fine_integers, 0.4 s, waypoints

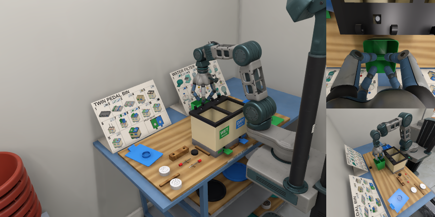R 594 1 201, 0 0 -100, 70 71 0, 36, tips 0 -27 158, 27 0 158, 0 27 158, -27 0 157. Base. Camera -431 1003 926, 72 -50 -48, -61 -79 -10
59353,87,20104,-11875,-29043,-13,3561,0,-2750,15750,2687,0,15753,0,2711,15765,-2738,0,15745,0,0,0

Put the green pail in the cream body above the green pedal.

59253,105,16599,-11998,-29033,-39,3555,0,-2758,15790,2779,0,15738,0,2721,15761,-2747,0,15741,-1,0,1
